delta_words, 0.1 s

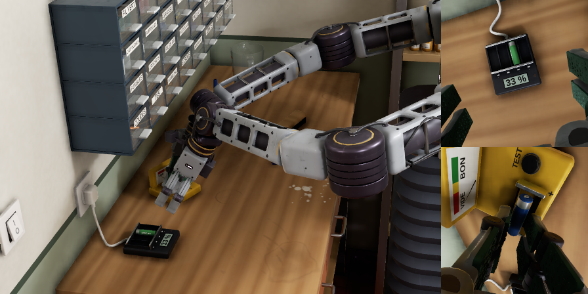R -159 973 1640, -42 90 -9, 72 28 -63, 19. L -148 882 1437, -48 87 12, 24 0 97, 112. Camera 1030, -2 47 88, 100 4 0

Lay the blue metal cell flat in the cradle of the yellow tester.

R left 1 up 10 near 3 tipaway 0 L right 0
